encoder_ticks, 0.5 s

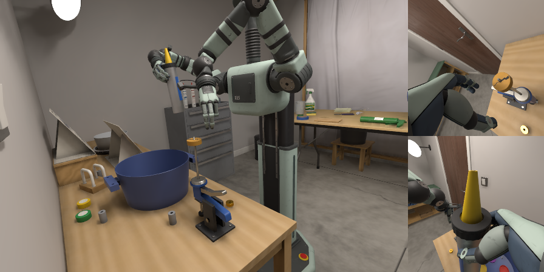R joints 165 62 34 114 17 -48 -13, 400 -151 483, -39 66 -64, 87 50 -1, 46, tips 13 9 104, 17 67 105, 3 68 105, -11 64 102. L joints 149 -1 42 114 67 -26 60, 448 157 317, -1 1 -100, -48 -88 0, 63, tips 13 -1 104, 20 -77 105, 5 -77 105, -8 -34 55. Torso joints 762. Base. Camera 808 672 433, -54 -81 -24, -82 57 -10
3925,2754,2430,3343,2236,1496,1902,46,13,9,104,17,67,105,3,68,105,-11,64,102,3739,2038,2529,3348,2815,1751,2725,63,13,-1,104,20,-77,105,5,-77,105,-8,-34,55,762,0,0,2048

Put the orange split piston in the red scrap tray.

3929,2756,2430,3345,2238,1496,1904,31,15,32,100,17,56,104,3,60,103,-11,62,101,3634,1996,2461,3209,2780,1796,2665,62,12,-2,104,20,-77,105,5,-77,105,-9,-34,55,762,0,0,2048
